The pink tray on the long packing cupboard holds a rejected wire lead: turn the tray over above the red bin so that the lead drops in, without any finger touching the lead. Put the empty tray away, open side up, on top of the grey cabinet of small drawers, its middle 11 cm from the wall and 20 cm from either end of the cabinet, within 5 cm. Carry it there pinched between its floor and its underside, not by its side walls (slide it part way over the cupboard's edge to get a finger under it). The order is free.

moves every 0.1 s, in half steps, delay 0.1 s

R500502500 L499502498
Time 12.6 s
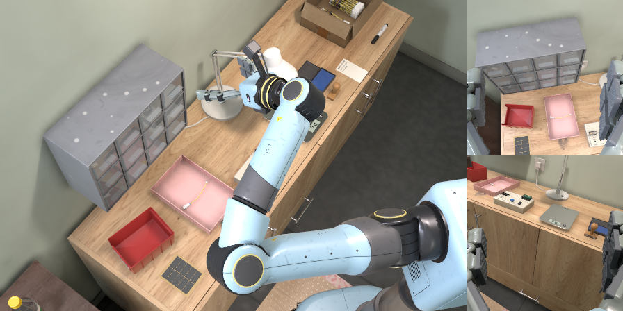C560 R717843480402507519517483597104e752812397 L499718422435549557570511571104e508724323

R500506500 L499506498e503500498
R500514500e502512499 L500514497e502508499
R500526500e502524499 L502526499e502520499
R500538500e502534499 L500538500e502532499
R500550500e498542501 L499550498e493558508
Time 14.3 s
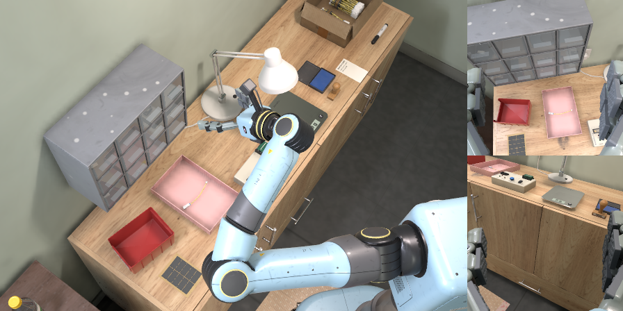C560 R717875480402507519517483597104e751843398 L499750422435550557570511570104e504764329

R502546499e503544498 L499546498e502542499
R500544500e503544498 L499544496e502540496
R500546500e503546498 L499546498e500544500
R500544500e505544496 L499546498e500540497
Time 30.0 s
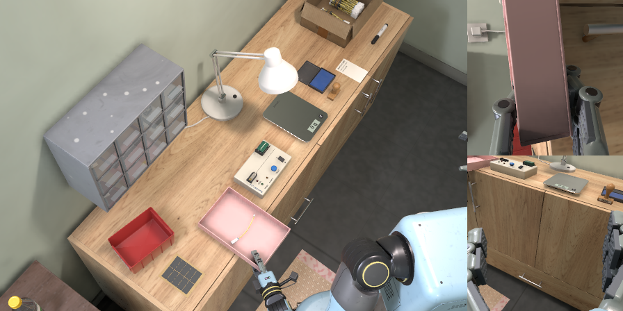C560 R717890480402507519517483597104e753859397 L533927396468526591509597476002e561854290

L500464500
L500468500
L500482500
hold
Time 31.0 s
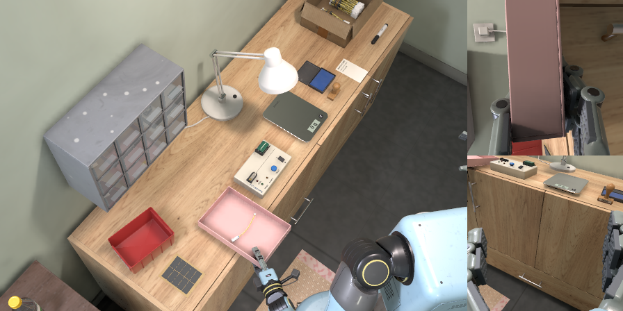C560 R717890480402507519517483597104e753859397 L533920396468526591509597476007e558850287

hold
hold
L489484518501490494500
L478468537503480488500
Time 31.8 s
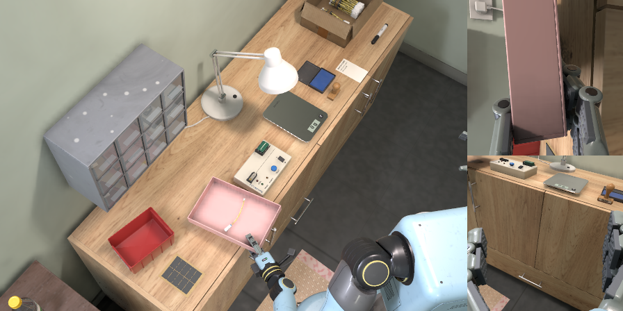C560 R717890480402507519517483597104e753859397 L525908408456531584529594481002e551849291

L463438554506468465500
L467442545506464462500
L471446535507460460500
L472446526512458463500
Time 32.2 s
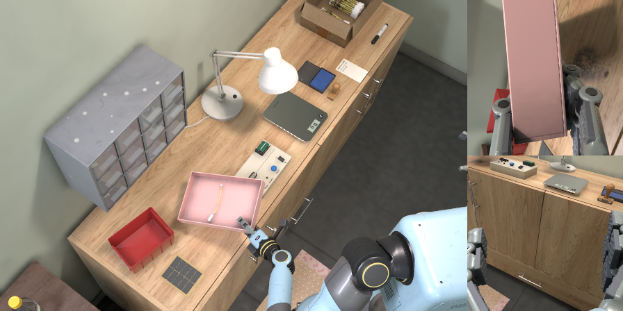C560 R717890480402507519517483597104e753859397 L519896417446542573555583494002e539848300

L474436522521458464500
L474426522529458468500
L473418521535458473500
L472416516541458478500
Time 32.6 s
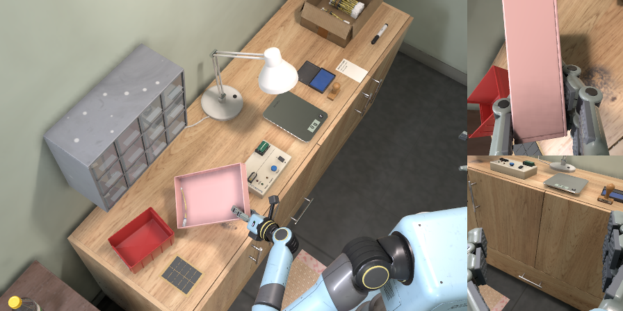C560 R717890480402507519517483597104e753859397 L514882421436546562571566524002e529845309

L472418509542460483500
L470424500542462486500
L465434494540462487500
L463442488540460490500
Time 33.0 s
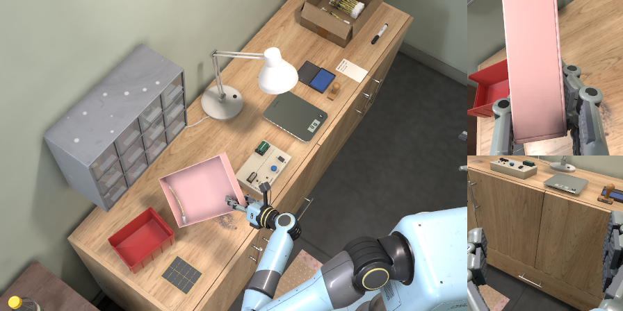C560 R717890480402507519517483597104e753859397 L507865422424537554565542563002e522840316

L458450484538460494500
L454456482535460496500
L444466482532458499500
L438474485527456499500
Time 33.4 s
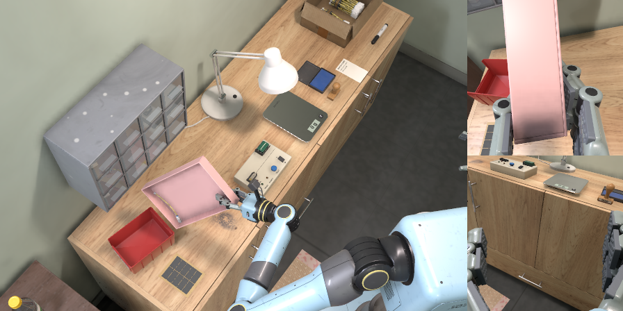C560 R717890480402507519517483597104e753859397 L499857419414531540548525584002e519839321

L432486487523458500500
L427496490519458498500
L425510494516458498500
L427520500518458497500
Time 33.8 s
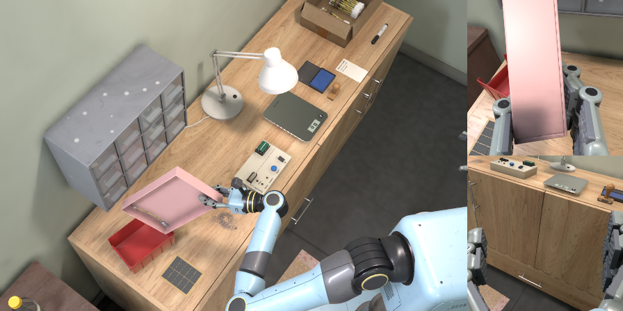C560 R717890480402507519517483597104e753859397 L482856417405529514518509598002e521846329

L439528509522462499500
L457530516527468502500
L481524515531478511500
L499514506533488517500
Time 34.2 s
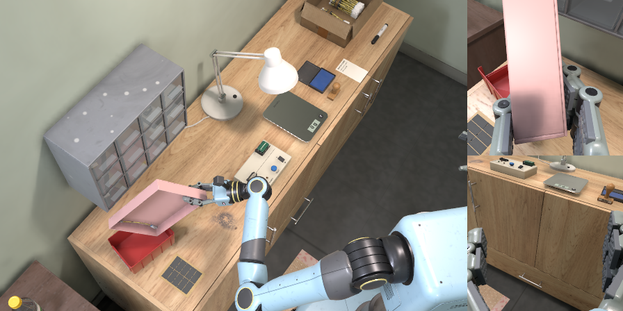C560 R717890480402507519517483597104e753859397 L475861420403525500497490599002e530857340

L510508490536492518500
L511508479537490515500
L508510471537488512500
L507514470536486511500
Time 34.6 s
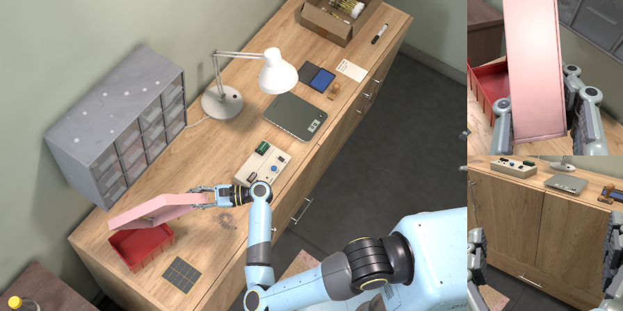C560 R717890480402507519517483597104e753859397 L477862416402517499494467594002e534860337

L506514468536486511500
L506510468536488511500
L509502468535490513500
L514496469535490516500
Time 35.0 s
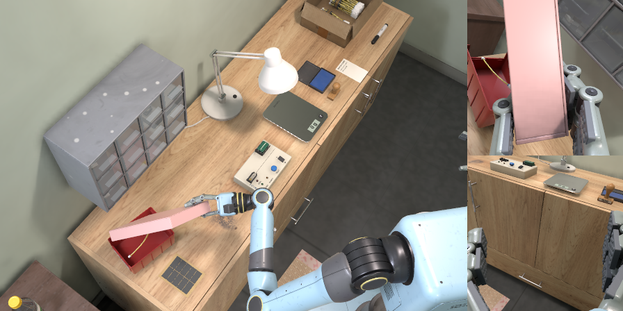C560 R717890480402507519517483597104e753859397 L478864410401511495489444582002e536861333

L513494475531492514500
L510496480527494512500
L503498488516498508500
L501502494
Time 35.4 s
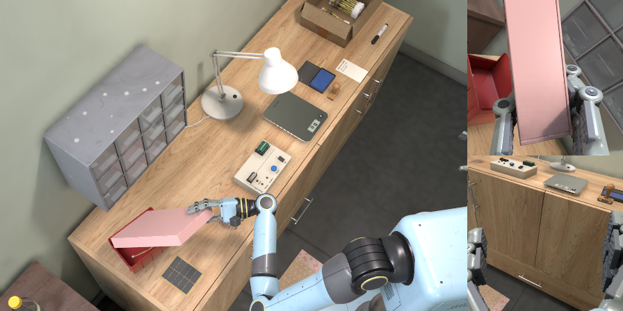C560 R717890480402507519517483597104e753859397 L480863406400505492491429570002e537862330

hold
hold
L502484509486498498500
L505464519471498495500
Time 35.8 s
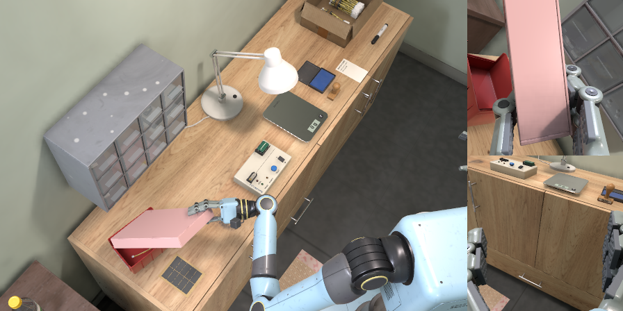C560 R717890480402507519517483597104e753859397 L480862406400505492490431572002e537862331

L506442531457498493500
L507432535447498493500
L505422536441498492500
L505420534439498489500
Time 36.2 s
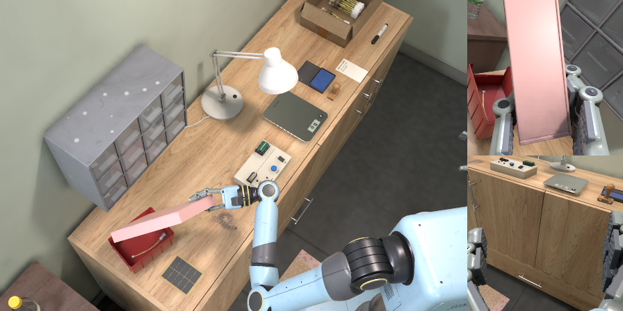C560 R717890480402507519517483597104e753859397 L481849413401507488486460591002e536862341

L504418532439498489500
L503418530439498489500
L501416527439498489500
L499416526439498486500
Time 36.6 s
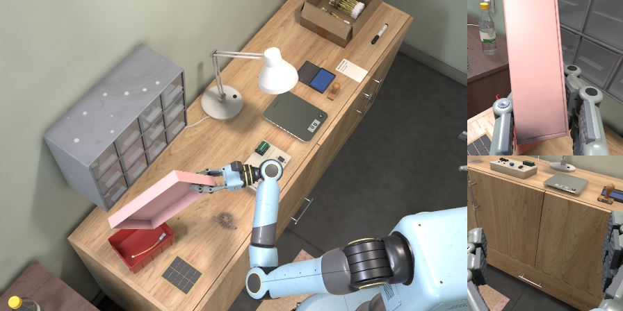C560 R717890480402507519517483597104e753859397 L482832419402510483483502598002e535861356

L500418523439498486500
L499416521439498486500
L499412518439498486500
L499410516439498486500
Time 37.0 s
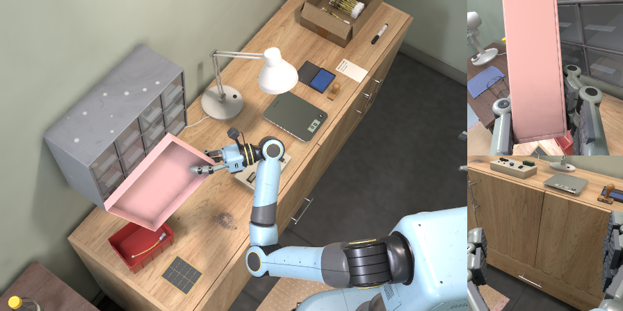C560 R717890480402507519517483597104e753859397 L481815423404511476483543589002e536856372

L500412513439500486500
L501414514439500486500
L499420521441498485500
L496428531441498482500
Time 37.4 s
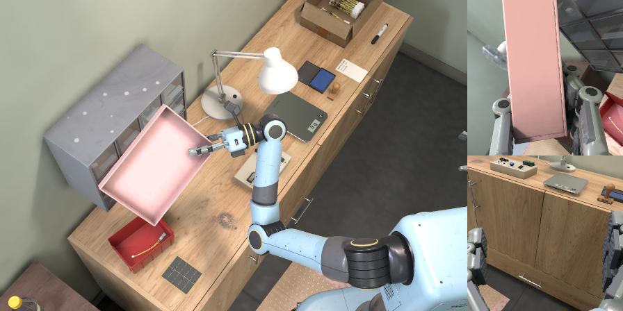C560 R717890480402507519517483597104e753859397 L481795427405510470490580559002e537849387

L488440547441502479500
L479450561441508479500
L461464580445514477500
L446478594449520476500
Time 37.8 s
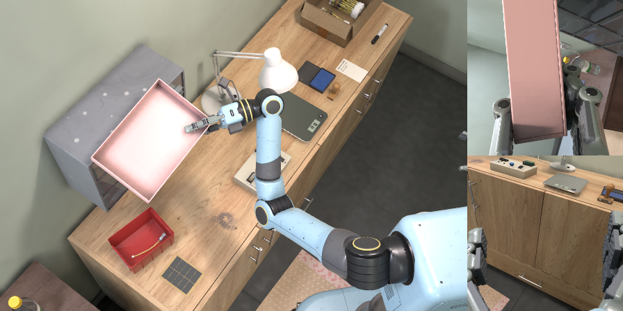C560 R717890480402507519517483597104e753859397 L477786438406512469503596528002e542839402

L435494600459522479500
L432508592468522484500
L441514570481518492500
L455516547493512498500
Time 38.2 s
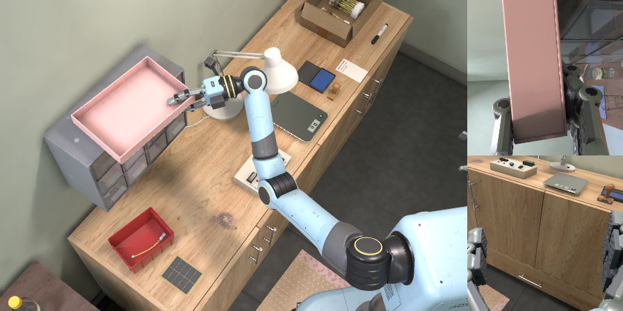C560 R717890480402507519517483597104e753859397 L464786456404518478517598504002e542827410

L474512522
hold
L499504498500502500500
hold
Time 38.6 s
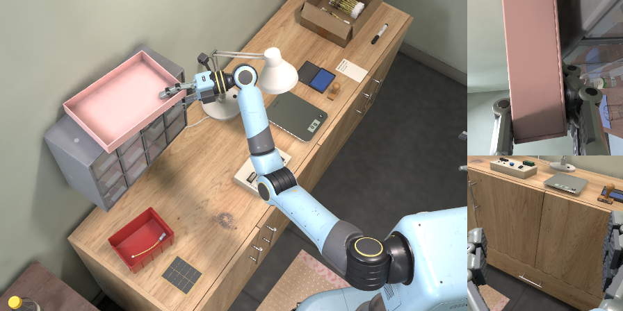C560 R717890480402507519517483597104e753859397 L461787459404518481518598503002e542825410

hold
hold
L500504500
L502508499
L500512497
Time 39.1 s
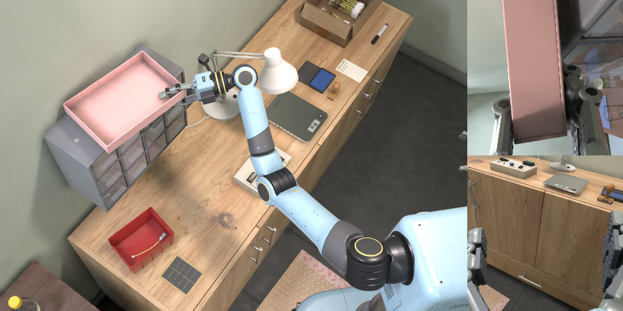C560 R717890480402507519517483597104e753859397 L461788459404518481518598503002e542825410

L500514497500500503500
L500514497
L500512497
L502512499
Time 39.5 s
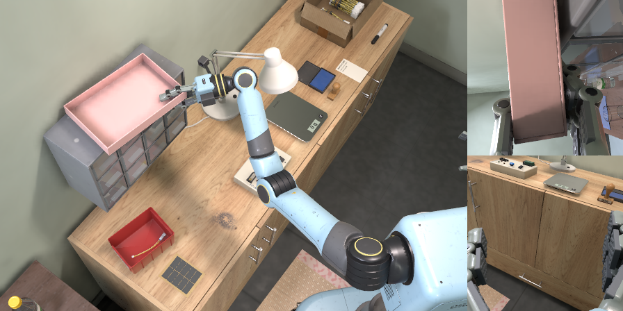C560 R717890480402507519517483597104e753859397 L461790459403517481517598503002e541827409

L500514497
L500514497
L500514497
L500500500
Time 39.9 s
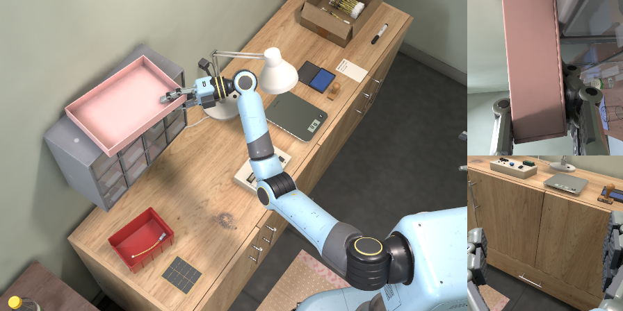C560 R717890480402507519517483597104e753859397 L461792458403517481517599504002e541829408

hold
hold
hold
hold
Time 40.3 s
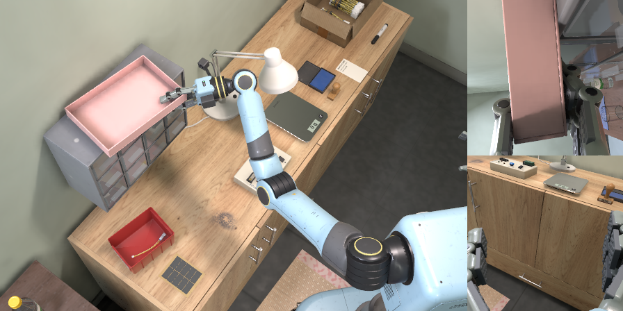C560 R717890480402507519517483597104e753859397 L461792459403517481517598503002e541828409

hold
L499502498500500500540
L499502498500500500540
L500502497500500500540
L502502499500500500540
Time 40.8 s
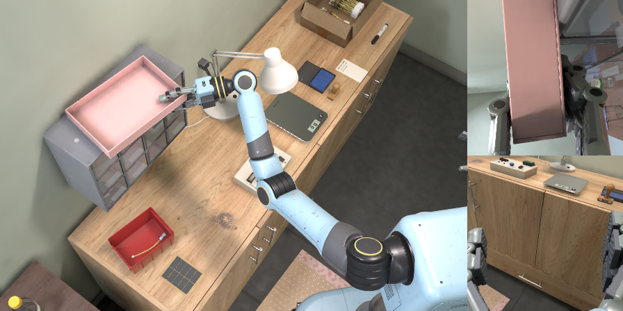C560 R717890480402507519517483597104e753859397 L461792458403518481517598503028e541828409

L500502500500500500533
L500500500
hold
hold
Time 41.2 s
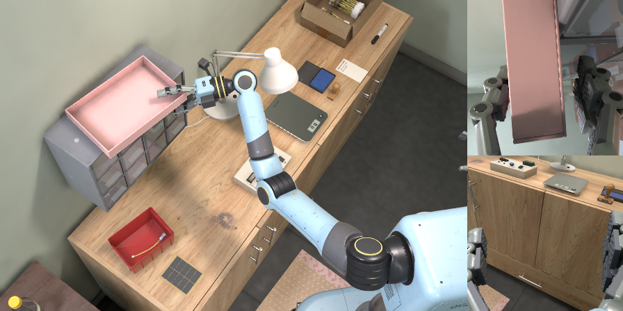C560 R717890480402507519517483597104e753859397 L461792459403518481517598503061e541828409

L510500500
L532496506
L560492512
L579488518
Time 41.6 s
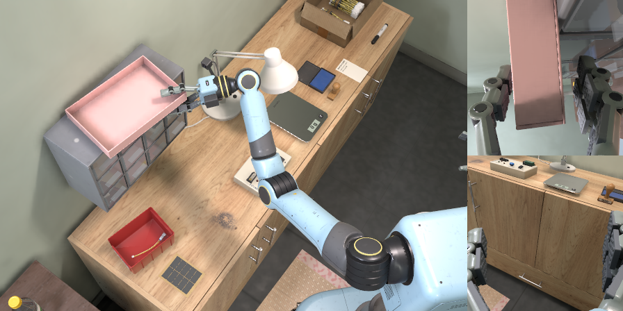C560 R717890480402507519517483597104e753859397 L469790460403518481517598503061e545829410

L590486519500498500511
L593484520
L589484518500500500517
L573488513
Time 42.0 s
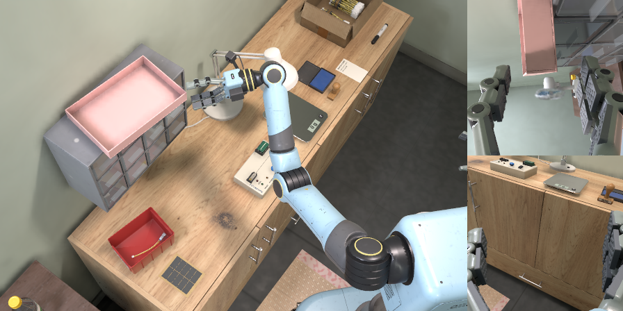C560 R717890480402507519517483597104e753859397 L485787464403518481518598503078e556831416

L549494508
L522498503
hold
hold
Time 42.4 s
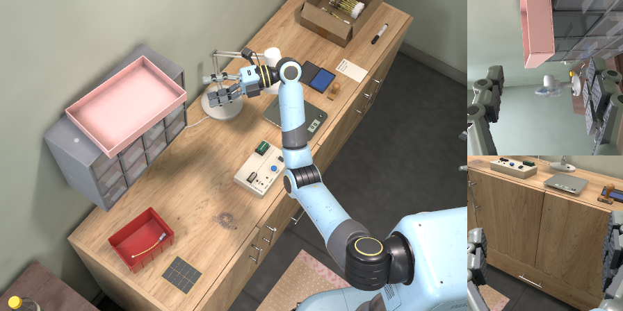C560 R717890480402507519517483597104e753859397 L491786465403518481517598503077e561831418

hold
hold
hold
hold
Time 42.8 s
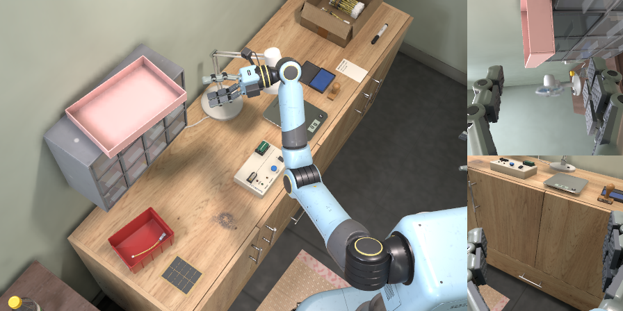C560 R717890480402507519517483597104e753859397 L491786465403518481517598503078e561831418

hold
hold
hold
hold
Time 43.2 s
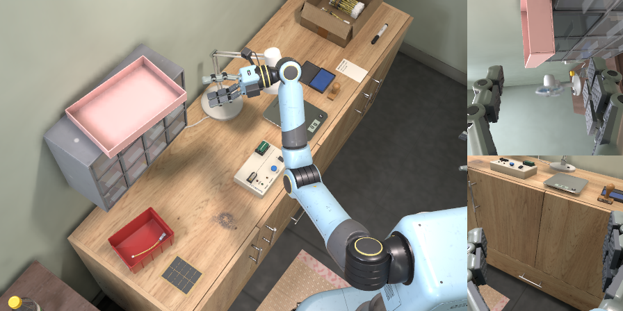C560 R717890480402507519517483597104e753859397 L491786465403518481517598503077e561831418

done
